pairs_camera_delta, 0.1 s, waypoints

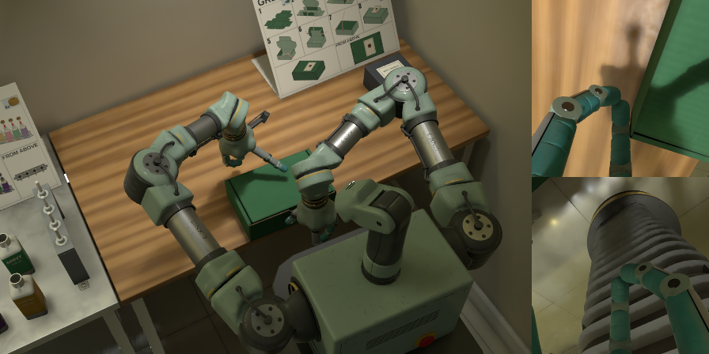R 128 147 1627, 12 65 75, 77 42 -48, 57, tips 0 -92 143, 8 4 147, -7 4 147. L -63 -46 1737, 8 42 90, 93 29 -21, 74, tips 0 118 121, 8 -4 147, -7 -4 146. Base. Camera 2262, -4 -60 -80

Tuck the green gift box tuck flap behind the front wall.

R: position x=+11 y=-2 z=+14 rotation rx=+0.0 ry=+0.3 rz=+0.4 grip=-1 thumb thumb_x=+0 thumb_y=+0 thumb_z=-1 index index_x=-1 index_y=+0 index_z=+1 middle middle_x=+1 middle_y=+0 middle_z=+0 | L: position x=-5 y=-26 z=-17 rotation rx=+0.0 ry=-0.1 rz=+0.1 grip=-1 thumb thumb_x=+0 thumb_y=-1 thumb_z=+1 index index_x=-1 index_y=+0 index_z=-1 middle middle_x=+0 middle_y=+0 middle_z=+1 | base forward=+0 left=+0 turn_left=+0.0
